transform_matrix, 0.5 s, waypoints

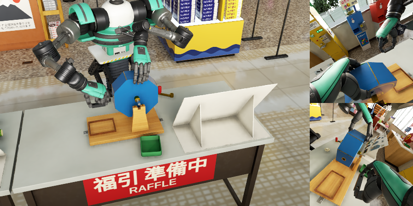R 542 -341 225, -18 5 -98, 29 96 -1, 33, tips 13 14 124, 14 77 125, 6 45 62, -11 43 56, -22 42 51. L 495 -146 272, -7 -23 -97, -96 29 0, 73, tips 15 -3 125, 21 -91 125, 4 -92 126, -12 -92 121, -28 -94 107. Base. Camera 1565 -681 951, -71 42 -57, 52 85 -1
right matrix: -0.940 0.292 -0.175 0.542 0.288 0.956 0.048 -0.341 0.182 -0.005 -0.983 0.225; gripper: 0.033; thumb: 0.013 0.014 0.124; index: 0.014 0.077 0.125; middle: 0.006 0.045 0.062; ring: -0.011 0.043 0.056; little: -0.022 0.042 0.051
left matrix: -0.282 -0.957 -0.067 0.495 -0.929 0.290 -0.232 -0.146 0.242 -0.003 -0.970 0.272; gripper: 0.073; thumb: 0.015 -0.003 0.125; index: 0.021 -0.091 0.125; middle: 0.004 -0.092 0.126; ring: -0.012 -0.092 0.121; little: -0.028 -0.094 0.107
base: 0.000 0.000 0.000

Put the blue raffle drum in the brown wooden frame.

right matrix: -0.940 0.292 -0.175 0.541 0.288 0.956 0.048 -0.341 0.181 -0.006 -0.983 0.226; gripper: 0.018; thumb: 0.018 0.058 0.109; index: 0.022 0.032 0.107; middle: 0.006 0.045 0.063
left matrix: -0.295 -0.953 -0.069 0.496 -0.929 0.303 -0.213 -0.145 0.224 0.002 -0.975 0.267; gripper: 0.059; thumb: 0.016 -0.052 0.115; index: 0.020 -0.066 0.124; middle: 0.005 -0.078 0.124; ring: -0.012 -0.084 0.121; little: -0.029 -0.094 0.107
